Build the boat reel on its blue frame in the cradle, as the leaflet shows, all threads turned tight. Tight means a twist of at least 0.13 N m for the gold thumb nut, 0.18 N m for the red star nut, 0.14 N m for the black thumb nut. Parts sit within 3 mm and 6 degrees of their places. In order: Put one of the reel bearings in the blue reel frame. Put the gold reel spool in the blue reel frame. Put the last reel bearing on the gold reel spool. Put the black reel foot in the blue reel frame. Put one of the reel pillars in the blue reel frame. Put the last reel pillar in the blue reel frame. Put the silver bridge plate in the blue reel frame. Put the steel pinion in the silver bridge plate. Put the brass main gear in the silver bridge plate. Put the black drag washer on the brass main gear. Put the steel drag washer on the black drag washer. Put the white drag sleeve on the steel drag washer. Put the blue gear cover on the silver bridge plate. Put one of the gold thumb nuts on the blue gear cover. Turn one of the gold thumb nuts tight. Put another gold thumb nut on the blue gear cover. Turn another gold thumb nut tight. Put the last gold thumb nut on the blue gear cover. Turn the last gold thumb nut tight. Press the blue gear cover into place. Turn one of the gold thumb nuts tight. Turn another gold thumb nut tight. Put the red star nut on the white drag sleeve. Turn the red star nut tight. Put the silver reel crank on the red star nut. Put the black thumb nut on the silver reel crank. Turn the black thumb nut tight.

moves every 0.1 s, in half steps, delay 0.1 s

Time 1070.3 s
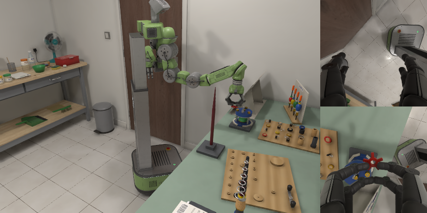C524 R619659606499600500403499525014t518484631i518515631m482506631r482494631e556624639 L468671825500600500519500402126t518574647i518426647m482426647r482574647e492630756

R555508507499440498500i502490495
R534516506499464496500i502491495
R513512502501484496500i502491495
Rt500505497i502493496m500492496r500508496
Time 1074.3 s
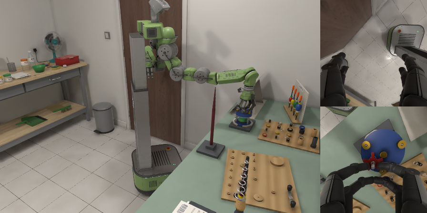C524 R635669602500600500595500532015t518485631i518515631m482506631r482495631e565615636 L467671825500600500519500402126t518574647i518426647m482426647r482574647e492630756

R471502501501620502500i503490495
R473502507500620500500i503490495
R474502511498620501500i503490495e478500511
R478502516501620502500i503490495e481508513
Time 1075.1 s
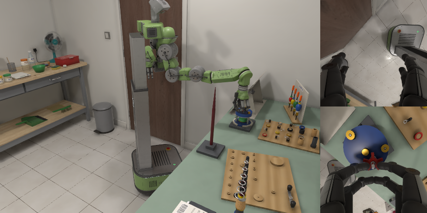C524 R627670607500600500507500400014t518485631i518515631m482506631r482495631e557614640 L467671825500600500519500402126t518574647i518426647m482426647r482574647e492629756

R501502523500618500500t500505497i502491496r500509495e499500511
R501502516501586502500t500502499i501496498m500496498r500504498
R499502509501540502500t500499500i500501500m500500501r500500501
Rm500501500r500499500
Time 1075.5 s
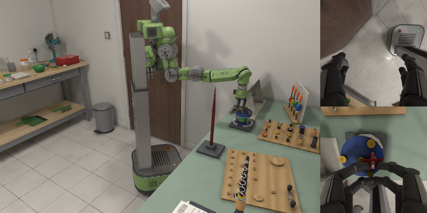C524 R628670611500600500442500419015t518484631i518515631m482506631r482494631e557613642 L467671825500600500519500402126t518574647i518426647m482426647r482574647e492630756

R494502502t500498500i500503500m500502499r500498499
Rt500497500i500503500m500502499r500498499
Rt500496500i500505500m500504499r500496499
Rt500492500i500509500m500514500r500486500
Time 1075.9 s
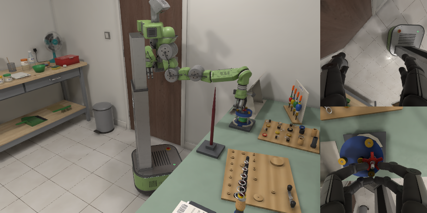C524 R628670611500600500441500420019t518482631i518517631m482508631r482492631e557613642 L467671825500600500519500402126t518574647i518426647m482426647r482574647e492630756

Rt500494500i500507500m500514500r500486500
Rt500498500i500503500
Ri500499500
hold
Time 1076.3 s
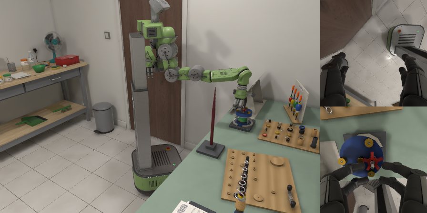C524 R628670611500600500441500419032t518476631i518524631m482521631r482479631e557613642 L467671825500600500519500402126t518574647i518426647m482426647r482574647e492630756

Rt500501500
hold
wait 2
R497492499500494500500
R497486497500482500500
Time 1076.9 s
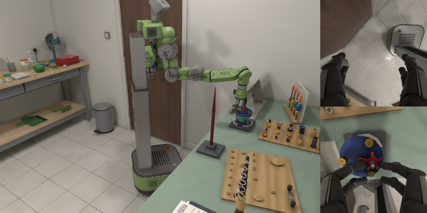C524 R628670611500600500441500419029t518477631i518523631m482523631r482478631e557613642 L467671825500600500519500402126t518574647i518426647m482426647r482574647e492630756

R494486489500446500500
R492492484500408500500
R493496479500388500500
R496498476500384500500e506524487 Le500498500
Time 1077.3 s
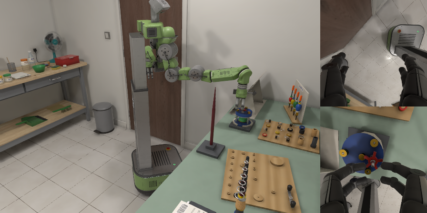C524 R627668609499600500484500401029t518477631i518523631m482523631r482478631e557614640 L467671825500600500519500402126t518574647i518426647m482426647r482574647e492630756

R503498476500382500500
R508500478500382500500
R513496481500384500500
R514498485500384500500
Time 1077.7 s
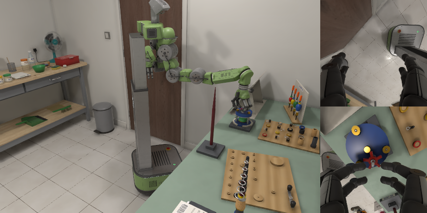C524 R628668604500600500563500422029t518477631i518523631m482523631r482478631e561618637 L467671825500600500519500402126t518574647i518426647m482426647r482574647e492629756

R518498490500384500500
R519498494500384500500
R521498499500384500500
R520498504502384499500
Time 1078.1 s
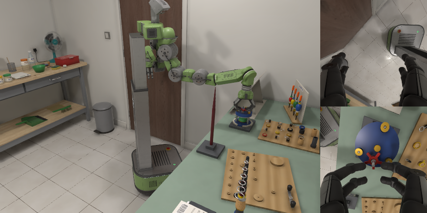C524 R632668602499600500599501484029t518477631i518523631m482523631r482478631e564619636 L467671825500600500519500402126t518574647i518426647m482426647r482574647e492629756

R520498508502384499500
R519496513499382498500
R516498518499382498500
R511498521500384500500
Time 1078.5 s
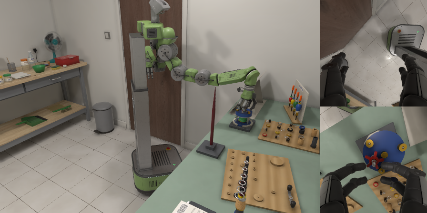C524 R636668603500600500578500563029t518477631i518523631m482523631r482478631e568619635 L467671825500600500519500402126t518574647i518426647m482426647r482574647e492629756

R508498523500384500500
R501498523500384500500
R497498524500384500500
R493498523500384500500
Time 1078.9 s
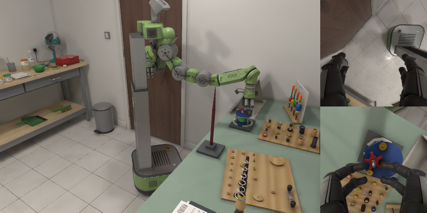C524 R638668608499600500495500600029t518477631i518523631m482523631r482478631e569623638 L467671825500600500519500402126t518574647i518426647m482426647r482574647e492629756

R489498523502384499500
R484498520502384499500
R480498517500384500500
R479500513500392500500
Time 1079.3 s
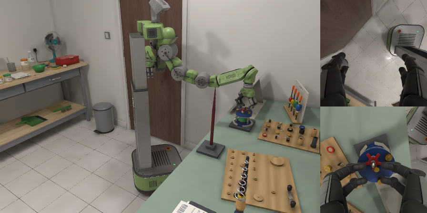C524 R637668612500600500429500571029t518477631i518523631m482523631r482478631e568626639 L467671825500600500519500402126t518574647i518426647m482426647r482574647e492629756

R485498507500430500500
R492498503500472500500
R498498501
hold
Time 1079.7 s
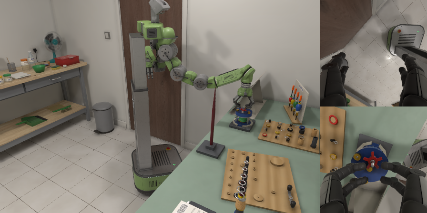C524 R634668613500600500403500526029t518477631i518523631m482523631r482478631e566629640 L467671825500600500519500402126t518574647i518426647m482426647r482574647e492629756

R498500501
R498506501
R500514500500510500500
R508510497500548500500
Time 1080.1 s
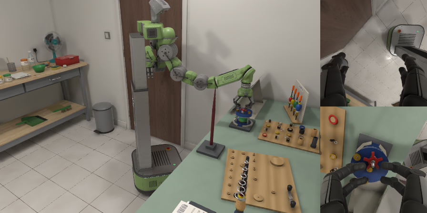C524 R634669613500600500403500526029t518477631i518523631m482523631r482478631e566630640 L467671825500600500519500402126t518574647i518426647m482426647r482574647e492629756

R514504491500590500500
R516498486500614500500
R513498481499618498500
R508498478499618498500
